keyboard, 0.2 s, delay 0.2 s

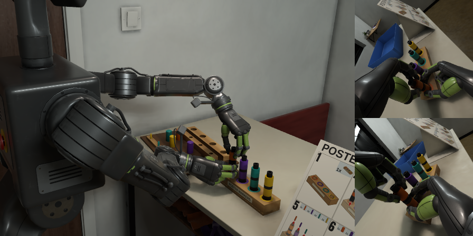R 183 584 1089, 80 28 54, 56 0 -83, 17, tips 15 31 124, 23 63 125, 5 63 125, -10 43 56, -22 42 51. L 189 535 1094, 3 100 -2, -67 3 74, 18, tips 15 -30 124, 24 -62 125, 6 -63 125, -10 -43 56, -22 -42 51. Base. Camera 1405, 1 36 93, 100 -2 0

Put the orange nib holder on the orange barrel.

R> x15 L> r1 q4 z10 thumb 0 5 0 index 0 -5 0 middle 0 -5 0
